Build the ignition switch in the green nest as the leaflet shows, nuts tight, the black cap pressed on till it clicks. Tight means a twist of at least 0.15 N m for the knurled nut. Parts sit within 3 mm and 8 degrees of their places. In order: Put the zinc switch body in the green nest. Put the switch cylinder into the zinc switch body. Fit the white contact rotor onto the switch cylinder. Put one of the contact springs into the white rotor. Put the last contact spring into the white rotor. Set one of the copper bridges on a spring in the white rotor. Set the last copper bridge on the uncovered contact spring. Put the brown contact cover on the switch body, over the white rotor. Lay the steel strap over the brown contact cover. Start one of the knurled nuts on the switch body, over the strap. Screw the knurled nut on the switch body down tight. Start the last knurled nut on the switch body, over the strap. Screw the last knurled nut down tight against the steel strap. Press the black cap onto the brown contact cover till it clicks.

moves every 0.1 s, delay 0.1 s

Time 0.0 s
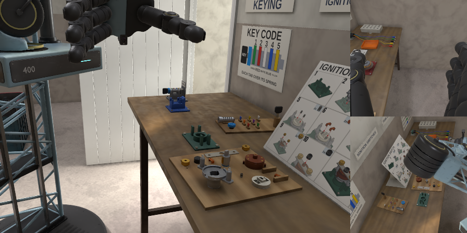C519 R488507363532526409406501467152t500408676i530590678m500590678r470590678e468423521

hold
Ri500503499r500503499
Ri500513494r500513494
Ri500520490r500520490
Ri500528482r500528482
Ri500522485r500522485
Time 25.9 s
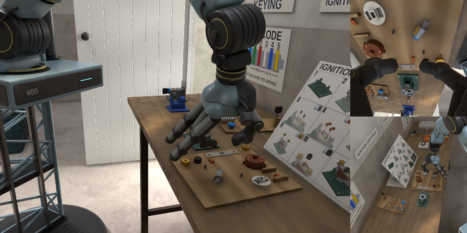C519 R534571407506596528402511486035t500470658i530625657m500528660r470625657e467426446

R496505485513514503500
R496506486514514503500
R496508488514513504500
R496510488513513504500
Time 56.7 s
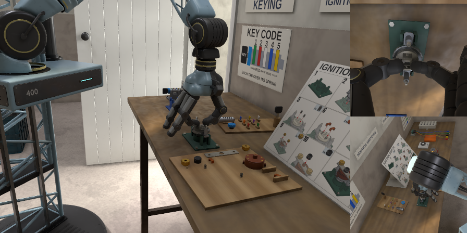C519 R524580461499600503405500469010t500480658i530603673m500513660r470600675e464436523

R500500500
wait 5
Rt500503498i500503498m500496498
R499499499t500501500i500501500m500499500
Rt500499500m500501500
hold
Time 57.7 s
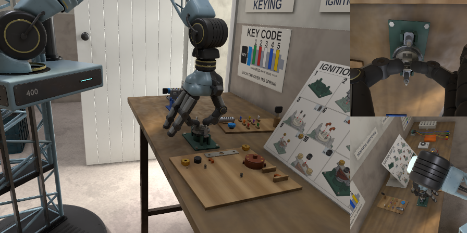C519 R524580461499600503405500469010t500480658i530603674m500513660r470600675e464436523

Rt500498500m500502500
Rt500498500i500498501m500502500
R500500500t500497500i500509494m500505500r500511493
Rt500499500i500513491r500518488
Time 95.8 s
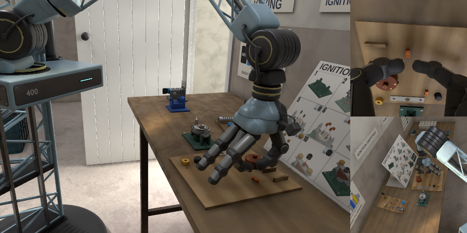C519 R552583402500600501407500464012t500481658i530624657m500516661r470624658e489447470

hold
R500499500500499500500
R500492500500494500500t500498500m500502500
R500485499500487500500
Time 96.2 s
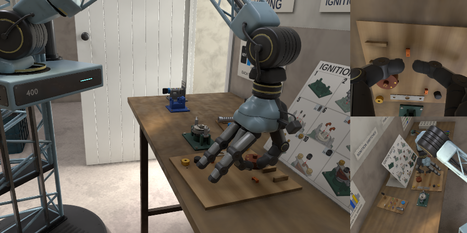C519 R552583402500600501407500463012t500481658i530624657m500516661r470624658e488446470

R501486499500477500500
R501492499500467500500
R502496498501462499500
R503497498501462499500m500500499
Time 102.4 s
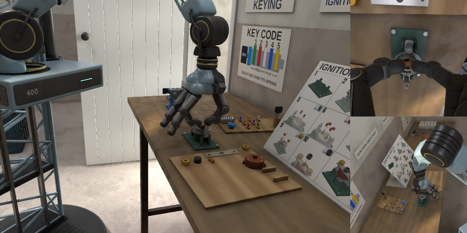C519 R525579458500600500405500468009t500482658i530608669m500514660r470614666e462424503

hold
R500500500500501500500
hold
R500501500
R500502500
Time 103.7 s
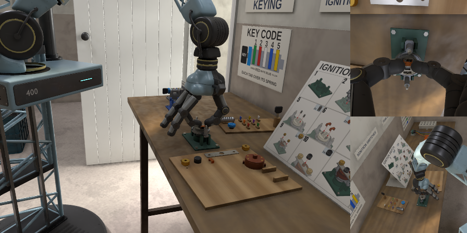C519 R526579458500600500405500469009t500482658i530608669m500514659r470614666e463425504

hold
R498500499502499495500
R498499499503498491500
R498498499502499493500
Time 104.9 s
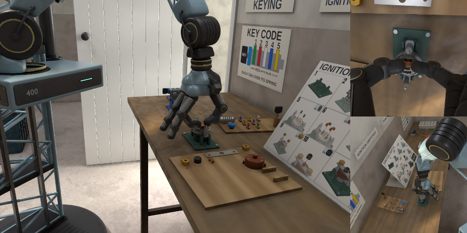C519 R525579458509600502406509468009t500482658i530608669m500514659r470614666e460421498

R500500500500500500500
hold
R500500500
hold
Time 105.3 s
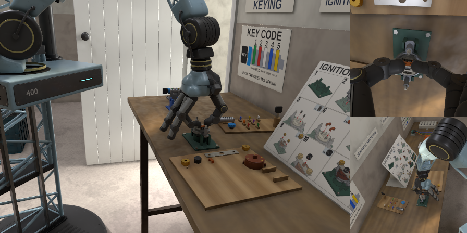C519 R525579458509600502406509468009t500482658i530608669m500514660r470614666e460421498

hold
hold
R499499500500505500500
R499498500500509500500
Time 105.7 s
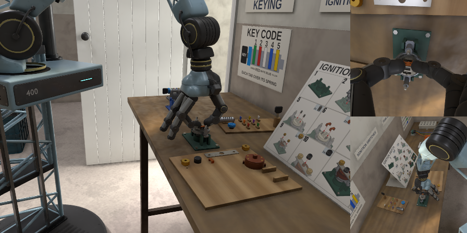C519 R525579458509600502406509468009t500482658i530608669m500514660r470614666e460421498

R499498500500507500500
hold
hold
hold
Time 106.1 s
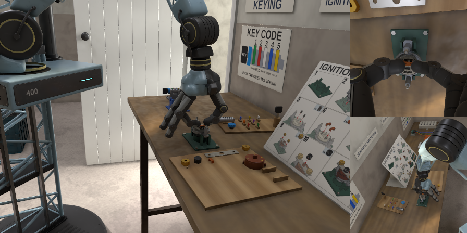C519 R525579458509600501403509477009t500482658i530608669m500514660r470614666e459421499

hold
R500501500
R501502500
R501503500
R500502500
R499502500
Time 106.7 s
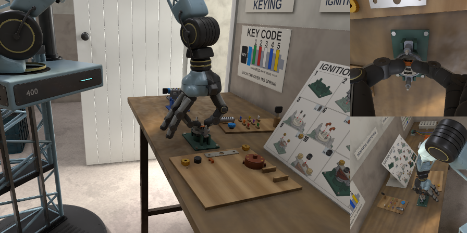C519 R525580458509600501403509476009t500482658i530608669m500514660r470614666e460421499

R500502500
hold
R500500500
hold
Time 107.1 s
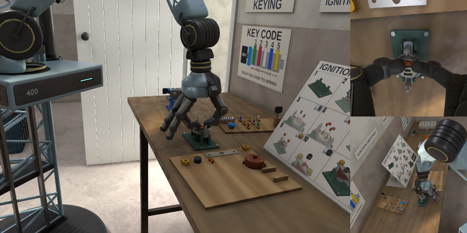C519 R525580458509600501403509476009t500482658i530608669m500514659r470614666e460422499

hold
Rm500497499
Rt500501499m500499499
Rt500499500m500501500
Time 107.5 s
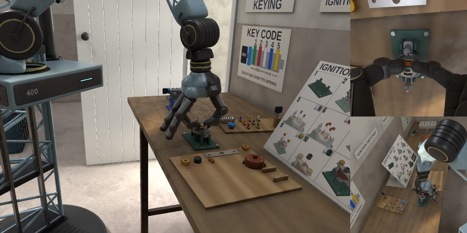C519 R525580458509600501403509476009t500482658i530608669m500514659r470614666e460421499

hold
Rm500501500
Rt500497500i500505497m500503500r500503498
Ri500510493r500507495
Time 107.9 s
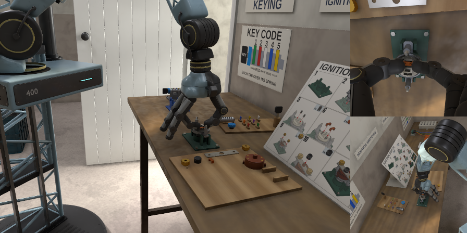C519 R525580458509600501403509476010t500481658i530608669m500515659r470614666e460421499

Ri500512492m500503501r500508493
Ri500511492
R500498500i500507494r500505496
R500497500r500503497
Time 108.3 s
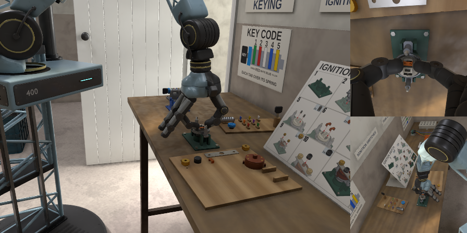C519 R525580458509600501403509476016t500479658i530622660m500518660r470618663e460421499

R500494500i500502498
R500490500i500505496r500505496
R499490500i500505496r500503497
R499494499r500503497
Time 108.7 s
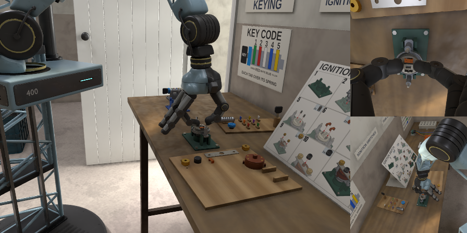C519 R525578458509600501403509476016t500479658i530621660m500518660r470618663e459420500

R500499499r500505496
Rr500505496
hold
R500492499500496499500r500505496
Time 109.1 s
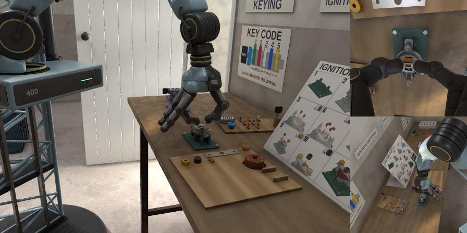C519 R525576458509600502403509476016t500479658i530623658m500518660r470620661e458420500

R500481497499491499500i500502498
R501474490497481497500r500503497
R502477482495471494500
R503484475493465493500r500503497
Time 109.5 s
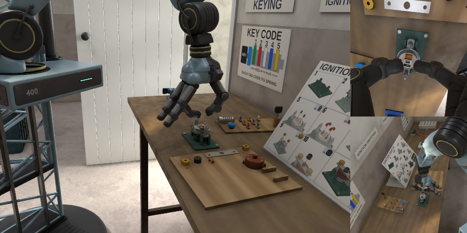C519 R525570456511599501408511463016t500479658i530623658m500518660r470622659e453415497

R502490471491464493500
R503497471490464494500
R503501470490464496500
R504505469490463499500
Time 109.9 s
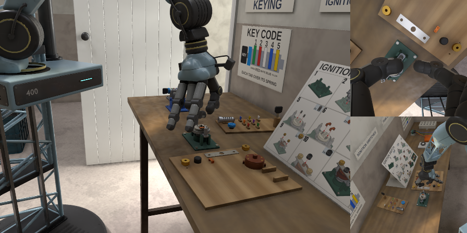C519 R526565444521598496440510421016t500479658i530623659m500518660r470622659e447409483

R504509470491463503500
R505513471493463506500
R505517472495463510500
R504520475497463512500
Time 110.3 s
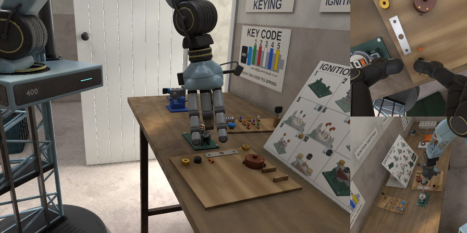C519 R528570430519598496497496400016t500479658i530623659m500518660r470622659e451411471

R504525480499464514500
R503527486501469512500
R502526492501478508500
R500518497501488503500
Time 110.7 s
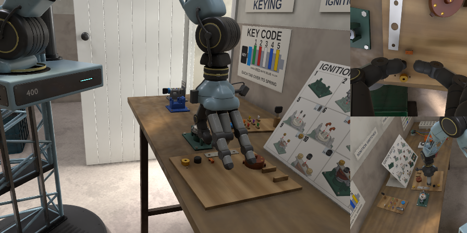C519 R529580422501600500545499411016t500479658i530623659m500518660r470622659e464420460

R499508500
R500501500500499500500
hold
hold
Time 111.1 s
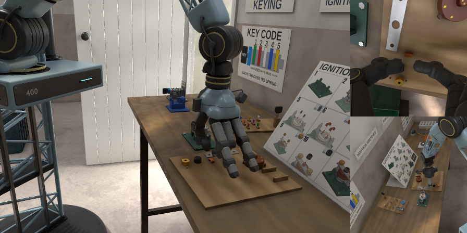C519 R529584422500600500552501414016t500479658i530623659m500518660r470622659e467424457

R500507500
R501513500
R501515500
R500511500
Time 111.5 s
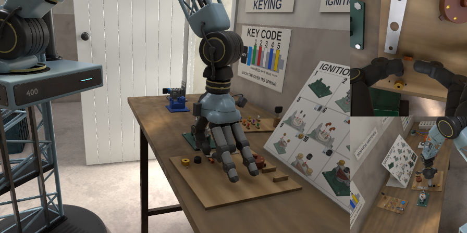C519 R529587422499600500552501414016t500479658i530623659m500518660r470622659e469425457

R499506500
R500503500
hold
hold
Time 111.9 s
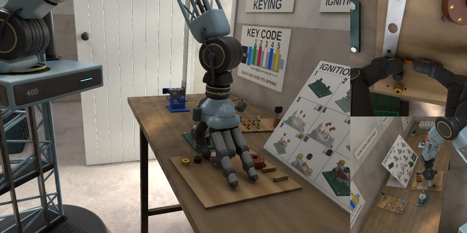C519 R529590422500600500551501414016t500479658i530623659m500518660r470622659e471427456

Rt500502500i500502498m500498500r500503497
Rt500505500m500495500
Rt500505500
Rt500505500m500495500r500503497
Rt500499499m500499499
Rt500501498i500501499m500496497r500501499
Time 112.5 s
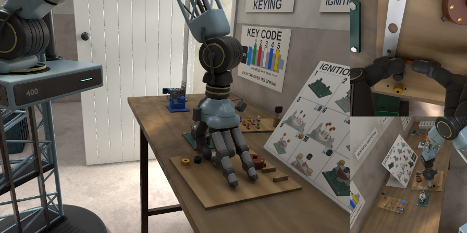C519 R529590422500600500551500414010t500482658i530622659m500515661r470621660e471427456

Ri500498502r500499501
Rt500502499i500496503m500496499r500497502
Ri500496503m500497499r500497502
Ri500497502r500497502
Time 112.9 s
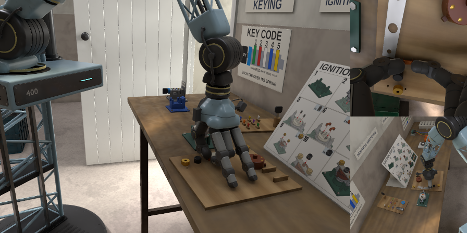C519 R529590422500600500551500414009t500482658i530619662m500514660r470619662e471427456

Ri500499500r500494504
R500498500r500493505
R500489501
R499478502500502500500r500495503
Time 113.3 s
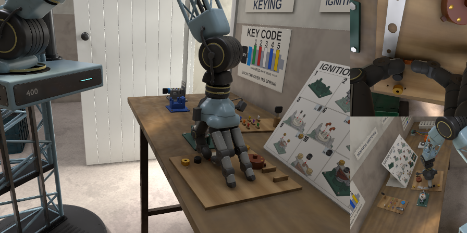C519 R529589422500600500551500414009t500482658i530613667m500514660r470613666e471427456

R499469505500514500500
R498465511500528500500
R497469519500538501500e485486536
R496475527500541501500
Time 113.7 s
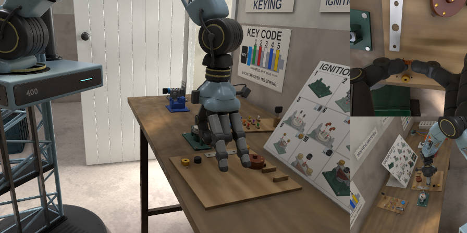C519 R529578424500600500533500406009t500482658i530610669m500514660r470608669e464421463

R495484533499542501500
R494491535499542501500
R494495537499542500500
R494498537500542500500
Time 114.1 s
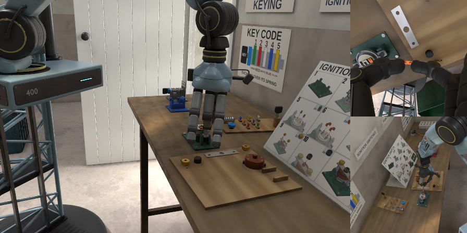C519 R527570437500600500473500404009t500482658i530610669m500514660r470608669e460417479

R494500537500542500500
R494502537500543501500
R494505536499543501500
R494510533499539500500
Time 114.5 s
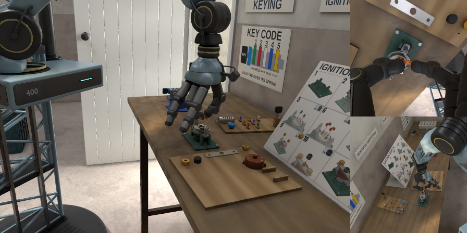C519 R525570451500600500427501432009t500482658i530610669m500514660r470608669e457417495

R496517524500526500500
R497519513500511500500
R499514505
R500505502500500500500
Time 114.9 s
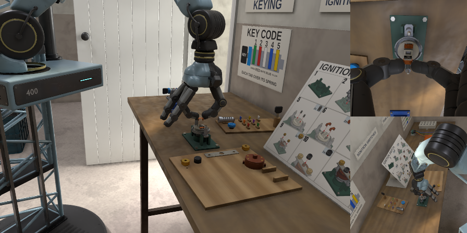C519 R524576464500600500404500473009t500482658i530610669m500514660r470608669e458422506

hold
hold
R499503499
R499505499500499500500
